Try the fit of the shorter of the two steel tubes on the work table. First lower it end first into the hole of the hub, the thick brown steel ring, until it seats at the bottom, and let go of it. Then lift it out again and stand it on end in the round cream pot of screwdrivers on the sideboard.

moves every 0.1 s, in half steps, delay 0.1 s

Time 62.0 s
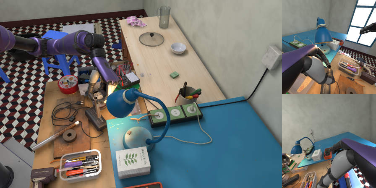C547 R418689285517557580598489486168t526481716i537682718m507683719r478684713l451681680e256687205 L447718441467576444413499549005t529440695i531398697m511421610r482425598l461426589e340709548

L593486547503472496500
L592486549503472496500
L592486549503470496500
L591484546503470496500
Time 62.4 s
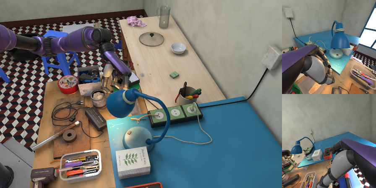C547 R418689285517557580598489486168t526481716i537682718m507683719r478684713l451681680e256687205 L469715451479577439405498531005t529440695i531398697m511421610r482425598l461426589e347707548

L591484546503472496500
L591486546503470496500
L591486546503470496500
L591486546503470494500
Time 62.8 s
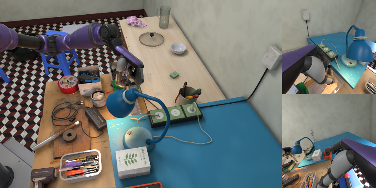C547 R418689285517557580598489486168t526481716i537682718m507683719r478684713l451681680e256687205 L490712461490577437401497512005t529440695i531398697m511421610r482425598l461426589e355703548

L593484547503470494500
L591486546503468494500
L591486546503468494500
L591484546503470494500
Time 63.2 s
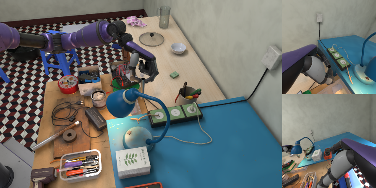C547 R418689285517557580598489486168t526481716i537682718m507683719r478684713l451681680e256687205 L512709470503577436400498492005t529440695i531398697m511421610r482425598l461426589e365699547

L591484546503470494500
L591484546503468494500
L589486546503468494500
L591484546503468494500
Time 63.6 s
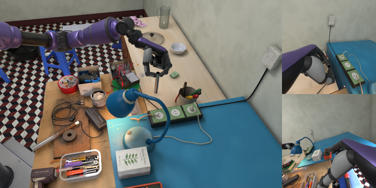C547 R418689285518557580598489486168t526481716i537682718m507683719r478684713l451681680e256687205 L533706480515577438404497473005t529440695i531398697m511421610r482425598l461426589e376693545

L591484546503466494500
L591484546503466494500
L589484544505468493500
L585484542505470493500
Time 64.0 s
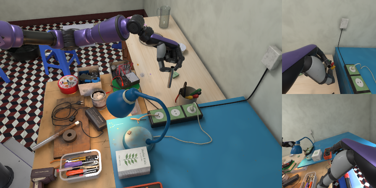C547 R418689285518557580598489486168t526481716i537682718m507683719r478684713l451681680e256687205 L554703489526578443411497455005t529440695i531398697m511421610r482425598l461426589e389687540

L579486541503470492500e559472464
L575486540503470492500e558474459
L571484540503470492500e560488444
L570488532503472492500e564494432
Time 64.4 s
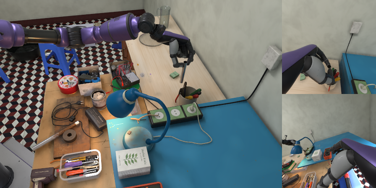C547 R418689285518557580598489486168t526481716i537682718m507683719r478684713l451681680e256687205 L573700498536578448420497440005t529440695i531398697m511421610r482425598l461426589e401679533

L572498520505476493500
L569502509505478495500
L553508495
L534512484505488493500
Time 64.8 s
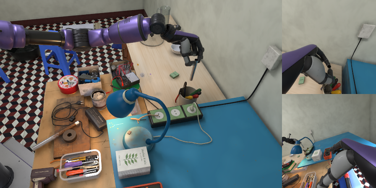C547 R418689285518557580598489486168t526481716i537682718m507683719r478684713l451681680e256687205 L588700500540578453427496432005t529440695i531398697m511421610r482425598l461426589e413675521

L516510488
hold
hold
L496500503501498496500
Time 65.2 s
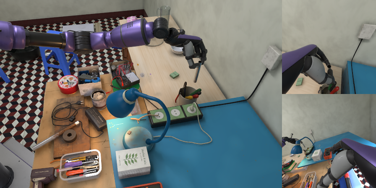C547 R418689285517557581599489487168t526481716i537682718m507683719r478684713l451681680e256687205 L591702498544578456430500429005t529440695i531398697m511421610r482425598l461426589e414677518

L496500501
hold
L496500501
L493514505498498500500
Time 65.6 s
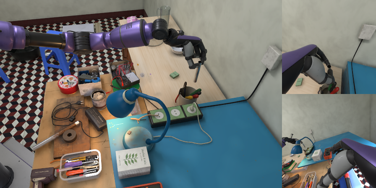C547 R418689285517557581599490486168t526481716i537682718m507683719r478684713l451681680e256687205 L591702498545578456430501429005t529440695i531398697m511421610r482425598l461426589e413677518

L491532509498494500500
L491548507
L494556503498498500500
L496560501
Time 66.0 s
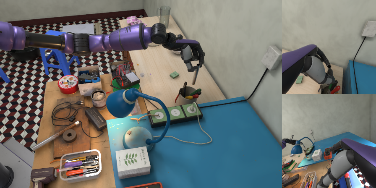C547 R418689285517557581599490486168t526481716i537682718m507683719r478684713l451681680e256687205 L590712499546577457432500427005t529440695i531398697m511421610r482425598l461426589e410682518

L496558501500498500500
L496556501
L496558501
L496558501e512510469
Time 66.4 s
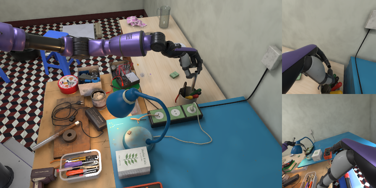C547 R418689285517557580599489486168t526481716i537682718m507683719r478684713l451681680e256687205 L590725499546577456432499427005t529440695i531398697m511421610r482425598l461426589e409686516

L496558503
L495556505t502490497i501509497r500499499
L496554501
L496550501
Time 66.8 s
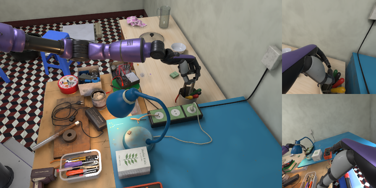C547 R418689285517557580599489486168t526481716i537682718m507683719r478684713l451681680e256687205 L590738499546577456432499427004t529440695i531398698m511421610r483425598l461426589e408689514

L494540501
L494518501
L496502501
hold
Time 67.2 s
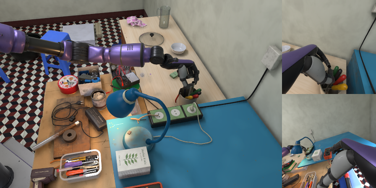C547 R418689285517557581599490486168t526481716i537682718m507683719r478684713l451681680e256687205 L590744499547577457432500427004t530440695i531398698m511421610r483425598l461426589e407691513

hold
hold
hold
hold
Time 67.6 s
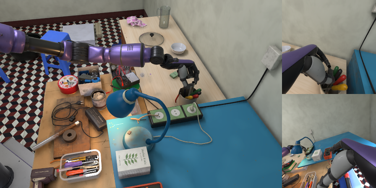C547 R418689285517557581599490486168t526481716i537682718m507683719r478684713l451681680e256687205 L590744499546577457432500426004t530440695i531398698m511421610r483425598l461426589e408691513

L494496501
hold
hold
hold
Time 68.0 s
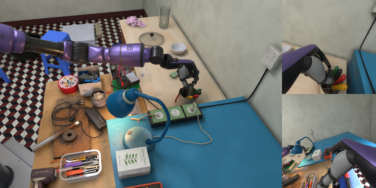C547 R418689285517557581599490486168t526481716i537682718m507683719r478684713l451681680e256687205 L590744499547577457432500426004t530440695i531398698m511421610r483425598l461426589e407692513

hold
L496500501
L496502501
L498506502
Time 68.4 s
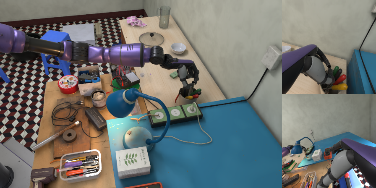C547 R418689285517557581599490486168t526481716i537682718m507683719r478684713l451681680e256687205 L590745499546577457432500426004t530440695i531398698m511421610r483425598l461426589e407692513

L498508502
L496508501
L496508503
L496508503
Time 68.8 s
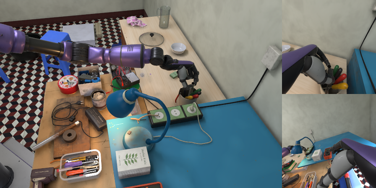C547 R418689285517557581599490486168t526481716i537682718m507683719r478684713l451681680e256687205 L590747499546577457432500426004t530440695i531398698m511421610r483425598l461426589e407692512

L496508501
L496510501
R498498502 L496496501
hold
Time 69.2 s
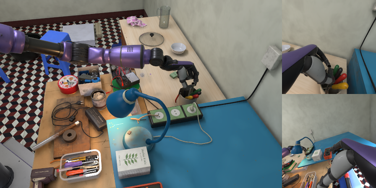C547 R418689285517557581599490486168t526481716i537682718m507683719r478684713l451681680e256687205 L590747499547577457432500426004t530440695i531398698m511421610r483425598l461426589e407692512

hold
hold
hold
hold
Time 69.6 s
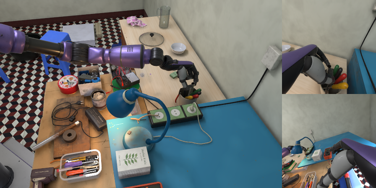C547 R418689285517557581599490486168t526481716i537682718m507683719r478684713l451681680e256687205 L590747499546577457432500426004t530440695i531398698m511421610r483425598l461426589e407692512

Lt500495498i501505498
Lt500499500i500501500
Lt500501500i500499500
Lt500503500i500497500
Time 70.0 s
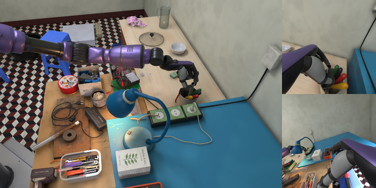C547 R417689285517557581599490486168t526481716i537682718m507683719r478684713l451681680e256687205 L590747499546577457432500426006t530441696i530397699m511421610r483425598l461426589e407692512

Lt500504500i499497500
Lt500505500i499494499m500501504r500501503l500501503
Lt500503500m500501510r500505506l501503506
Lt499500500m500501510r500503511l502506507
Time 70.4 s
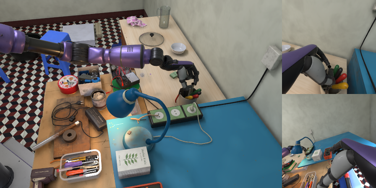C547 R418689285517557581599490486168t526481716i537682718m507683719r478684713l451681680e256687205 L590747499546577457432500426014t530446695i530391698m511422615r483427602l461428592e407692512

Lt500499500m500500511r500502507l501501506
Lm500500504l501500506
Li500501500m500500504r500500504l501500506
Lm499500504l501502505
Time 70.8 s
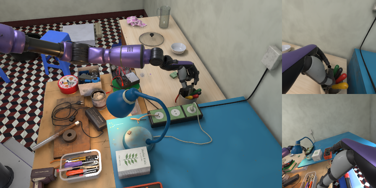C547 R418689285517557581599490486168t526481716i537682718m507683719r478684713l451681680e256687205 L590747499546577457432500426013t530446695i530390698m511423624r483429610l462431601e407692512

Lr500500504l500500503
Lm500500503r500500504l500500502
Lm500500503l501500501
hold
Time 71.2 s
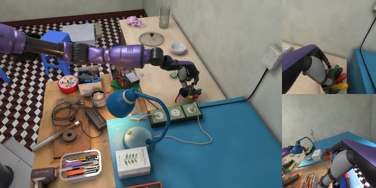C547 R418689285517557581599490486168t526481716i537682718m507683719r478684713l451681680e256687205 L590747499546577457432500426013t530446695i530390698m511424628r483429615l462431604e407692512

L497490504m500500502
L497476504m500500501
L494458503
L490438503
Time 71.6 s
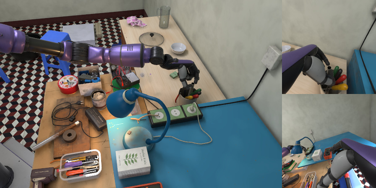C547 R418689285517557581599490486168t526481716i537682718m507683719r478684713l451681680e256687205 L589742500547577457433500426013t530445695i530390698m511424630r483429615l463432604e407692513

L479430507
L460434513
L445444517
L439450520e476490541
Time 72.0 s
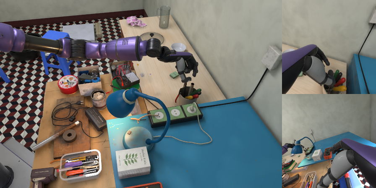C547 R417689286517557581599490487168t526481716i537682718m507683719r478684713l451681680e256687205 L582727502549577459434502425012t530445695i530390698m511424630r483429615l463432604e401691523

L439452520e478484543
L439454520
L445460517
L458468513
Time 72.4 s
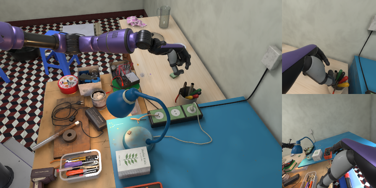C547 R417689285517557581599490487168t526481716i537682718m507683719r478684713l451681680e256687205 L569717506550577459434502425012t530445695i530390698m511424630r483429615l463432604e390690536

L473482508
L487494504
hold
hold
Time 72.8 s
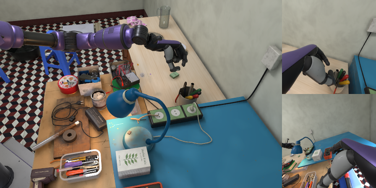C547 R418689285517557581599490486168t526481716i537682718m507683719r478684713l451681680e256687205 L566714507547577457433500426012t530445695i530390698m511424630r483429615l463432604e389689538

hold
hold
hold
hold
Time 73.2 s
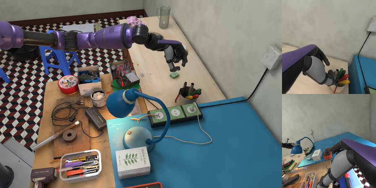C547 R417689285517557581599490486168t526481716i537682718m507683719r478684713l451681680e256687205 L566714507547577457432500426012t530445695i530390698m511424630r483429615l463432604e389689538

hold
hold
hold
hold
